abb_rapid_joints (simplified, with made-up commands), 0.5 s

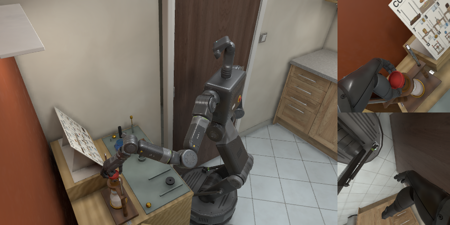R joints -15 8 -30 100 -16 -115 21, 92 -196 717, -81 -41 -42, 54 -26 -80, 96, tips 15 -12 123, 21 106 124, 4 106 125, -13 107 122, -28 104 102. L joints -16 56 58 87 43 -83 11, 261 747 1043, 0 0 -100, -66 -75 0, 49, tips 15 -15 124, 24 -79 125, 6 -78 125, -10 -43 56, -22 -42 51. Torso joints 383. Base. Camera -422 1314 2055, 42 -68 -59, -85 -53 0
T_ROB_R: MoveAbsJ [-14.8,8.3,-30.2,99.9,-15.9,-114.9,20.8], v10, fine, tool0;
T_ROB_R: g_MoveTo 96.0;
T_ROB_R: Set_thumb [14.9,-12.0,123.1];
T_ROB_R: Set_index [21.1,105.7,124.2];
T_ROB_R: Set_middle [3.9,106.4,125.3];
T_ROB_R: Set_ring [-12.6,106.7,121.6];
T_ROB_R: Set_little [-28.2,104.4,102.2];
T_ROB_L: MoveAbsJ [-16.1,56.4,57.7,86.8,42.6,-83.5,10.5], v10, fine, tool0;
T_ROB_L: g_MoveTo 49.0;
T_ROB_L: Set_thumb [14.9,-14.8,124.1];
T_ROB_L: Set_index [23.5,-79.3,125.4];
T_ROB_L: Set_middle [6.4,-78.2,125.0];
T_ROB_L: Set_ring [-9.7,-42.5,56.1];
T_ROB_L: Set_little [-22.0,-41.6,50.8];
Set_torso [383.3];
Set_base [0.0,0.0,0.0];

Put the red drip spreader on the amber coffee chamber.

T_ROB_L: MoveAbsJ [-16.3,55.6,56.9,87.1,41.3,-82.5,11.1], v20, fine, tool0;
T_ROB_L: g_MoveTo 34.5;
T_ROB_L: Set_thumb [16.2,-32.5,121.2];
T_ROB_L: Set_index [22.5,-70.6,124.4];
T_ROB_L: Set_middle [6.3,-68.4,122.9];
T_ROB_L: Set_ring [-9.9,-42.1,55.9];
T_ROB_L: Set_little [-21.7,-41.5,50.4];
